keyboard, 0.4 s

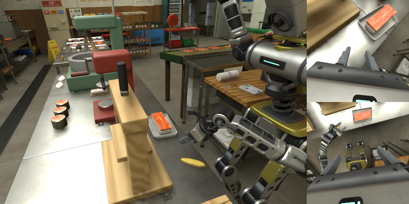R 176 60 767, 0 100 0, -32 0 95, 110. L 120 500 612, -51 76 42, 62 -2 79, 44. Camera 1397, -2 47 88, 100 3 0

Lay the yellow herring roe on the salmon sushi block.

L> d36 f2 s61 k3 q14 l3
